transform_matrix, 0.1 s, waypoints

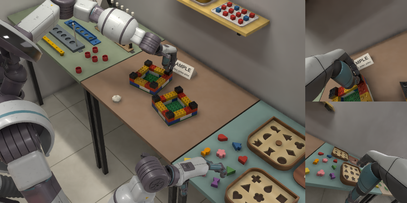R 595 -498 188, 38 -4 -93, 92 -11 38, 119, tips 21 -14 152, 30 130 154, 6 130 154. L 877 225 84, 7 3 -100, -88 -46 -7, 5, tips 20 -46 152, 30 -69 153, 6 -73 154. Base. Camera 95 -1107 1281, 34 65 -68, 89 -46 -1
right matrix: 0.118 0.919 0.375 0.595 0.993 -0.110 -0.042 -0.498 0.003 0.378 -0.926 0.188; gripper: 0.119; thumb: 0.021 -0.014 0.152; index: 0.030 0.130 0.154; middle: 0.006 0.130 0.154
left matrix: 0.462 -0.884 0.067 0.877 -0.887 -0.461 0.029 0.225 0.005 -0.073 -0.997 0.084; gripper: 0.005; thumb: 0.020 -0.046 0.152; index: 0.030 -0.069 0.153; middle: 0.006 -0.073 0.154
base: 0.000 0.000 0.000

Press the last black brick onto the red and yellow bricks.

right matrix: 0.114 0.922 0.370 0.599 0.994 -0.104 -0.046 -0.497 -0.003 0.373 -0.928 0.187; middle: 0.006 0.130 0.155
left matrix: 0.462 -0.885 0.051 0.879 -0.887 -0.461 0.032 0.226 -0.005 -0.060 -0.998 0.094; gripper: 0.000; thumb: 0.022 -0.050 0.151; index: 0.030 -0.068 0.153; middle: 0.006 -0.070 0.153
base: 0.001 0.000 0.000
